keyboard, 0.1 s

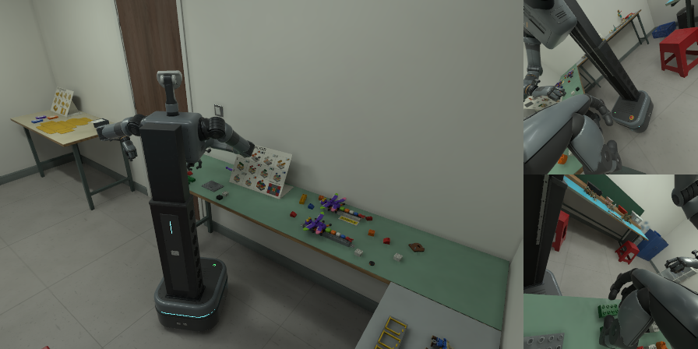R -466 987 1973, -1 100 -1, -94 -1 -34, 14, tips 17 25 108, 26 68 109, 6 44 75, -13 41 67. L -936 965 2083, 1 100 -2, -72 2 70, 13, tips 17 -26 108, 26 -67 109, 6 -44 75, -13 -41 67. Base. Camera 1889, 0 46 89, 100 0 0

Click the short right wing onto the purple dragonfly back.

L> x1 B 0 0 -0.8
